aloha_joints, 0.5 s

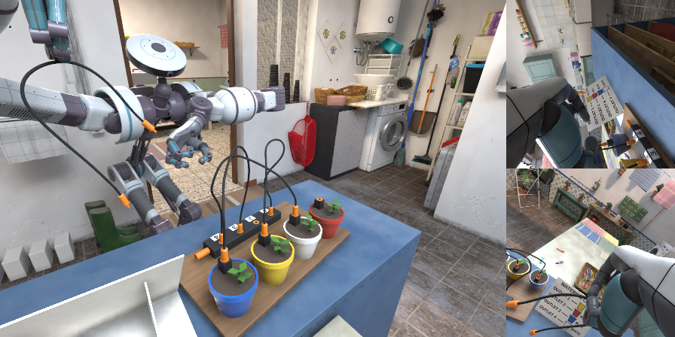R joints 10 108 64 94 86 -89 33, 669 -559 455, 9 -3 -100, 95 -29 10, 0, tips 24 48 134, 28 65 136, 9 55 79. L joints 132 18 -90 119 32 -46 0, 658 -286 185, 85 -29 -44, 30 95 -4, 17, tips 24 -32 133, 25 -84 135, 9 -55 93. Torso joints 285. Base. Camera 1166 -745 455, -51 76 -39, 83 56 0
[2.300, 0.317, -1.563, 2.077, 0.565, -0.796, -0.005, 0.14, 0.024, -0.032, 0.133, 0.025, -0.084, 0.135, 0.009, -0.055, 0.093, 0.182, 1.891, 1.109, 1.635, 1.499, -1.558, 0.579, 0.00, 0.024, 0.048, 0.134, 0.028, 0.065, 0.136, 0.009, 0.055, 0.079, 0.285, 0.000, 0.000, 0.000]

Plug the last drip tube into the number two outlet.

[2.359, 0.478, -1.594, 2.227, 0.681, -0.720, -0.086, 0.14, 0.023, -0.032, 0.133, 0.025, -0.084, 0.135, 0.009, -0.055, 0.093, 0.122, 2.041, 1.111, 1.754, 1.555, -1.429, 0.763, 0.00, 0.028, 0.071, 0.119, 0.033, 0.044, 0.121, 0.009, 0.055, 0.079, 0.284, 0.000, 0.000, 0.000]
